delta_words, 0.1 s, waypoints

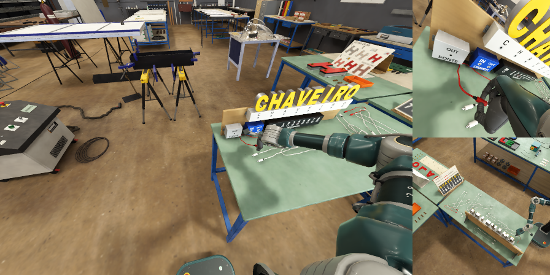R 285 589 494, 0 100 0, 32 0 95, 0, tips 18 36 106, 19 57 107, 7 44 63, -11 42 56, -22 42 51. Base. Head -11 46. Camera 666, 0 72 70, 100 0 0

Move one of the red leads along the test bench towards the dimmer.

R left 1 up 9 near 33 cw 17 open 1t500507497i501493497m500500500r500500500l500500500 B500501500 E504501
